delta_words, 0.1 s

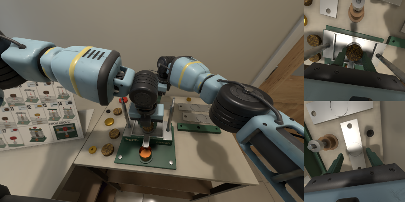R 35 389 454, -17 99 1, 9 1 100, 70. L -16 356 246, 1 99 15, 100 0 -10, 46. Base. Head 5 42. Camera 450, 0 67 74, 100 0 0

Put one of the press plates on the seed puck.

R left 1 down 13 tipaway 0 L up 1 near 1 tipaway 0 close 3 B500500500
